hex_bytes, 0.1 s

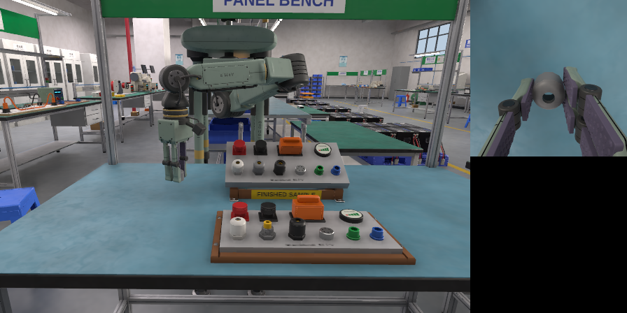R -152 248 757, 0 100 1, -44 0 -90, 31. Base. Camera 336, 0 26 97, 100 -1 0

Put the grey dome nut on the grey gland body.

9098737DF80080470CFFF800800800
